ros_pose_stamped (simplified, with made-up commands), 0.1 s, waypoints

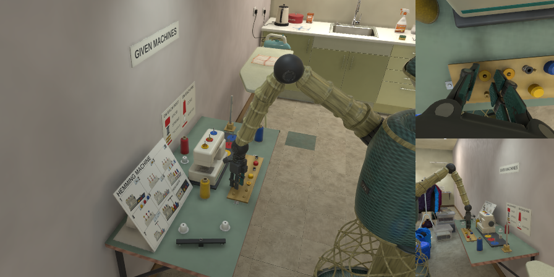R 648 -374 789, 1 0 -100, -71 -70 0, 33. Base. Camera 921 979 1933, -7 -84 -54, -100 7 2
pose: {position: {x: 0.6477, y: -0.3735, z: 0.7893}, orientation: {x: -0.923, y: 0.385, z: -0.002, w: 0.001}}
gripper: {position: 0.0332}
base: {forward: 0.0000, left: 0.0000, turn_left: 0.000}

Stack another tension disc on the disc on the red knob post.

pose: {position: {x: 0.6484, y: -0.3736, z: 0.7773}, orientation: {x: -0.920, y: 0.391, z: -0.002, w: 0.002}}
